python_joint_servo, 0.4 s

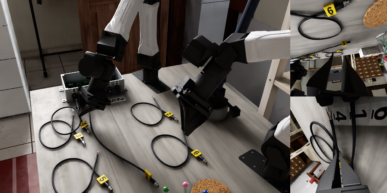R joints 26 2 131 16 99 -60, 405 -206 31, 52 8 -85, -85 14 -51, 4. L joints 66 -22 130 47 124 27, 229 120 110, 66 -9 -75, 42 87 26, 26. Camera 649 547 603, -46 -69 -55, -84 55 1
right.servo_j([0.447, 0.037, 2.286, 0.282, 1.729, -1.048])
right.gripper.move(0.004)
left.servo_j([1.144, -0.386, 2.272, 0.813, 2.168, 0.465])
left.gripper.move(0.026)

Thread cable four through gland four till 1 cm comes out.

right.servo_j([0.442, 0.037, 2.286, 0.281, 1.732, -1.044])
right.gripper.move(0.000)
